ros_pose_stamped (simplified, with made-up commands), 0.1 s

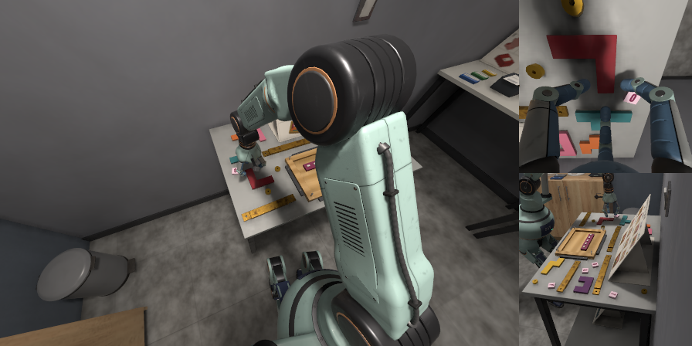R 451 186 52, 0 1 -100, 30 96 1, 51, tips 0 -34 146, 29 17 147, -29 17 147. Base. Camera 44 200 656, 52 -7 -85, -14 -99 0
pose: {position: {x: 0.4513, y: 0.1856, z: 0.0516}, orientation: {x: -0.149, y: -0.989, z: -0.003, w: 0.000}}
gripper: {position: 0.0514}
thumb: {thumb_x: 0.0000, thumb_y: -0.0339, thumb_z: 0.1463}
index: {index_x: 0.0291, index_y: 0.0167, index_z: 0.1467}
middle: {middle_x: -0.0291, middle_y: 0.0168, middle_z: 0.1467}
base: {forward: 0.0000, left: 0.0000, turn_left: 0.000}

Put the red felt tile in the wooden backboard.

pose: {position: {x: 0.4504, y: 0.1857, z: 0.0306}, orientation: {x: -0.149, y: -0.989, z: -0.004, w: 0.000}}
gripper: {position: 0.0517}
thumb: {thumb_x: 0.0000, thumb_y: -0.0341, thumb_z: 0.1464}
index: {index_x: 0.0294, index_y: 0.0170, index_z: 0.1462}
middle: {middle_x: -0.0294, middle_y: 0.0170, middle_z: 0.1462}
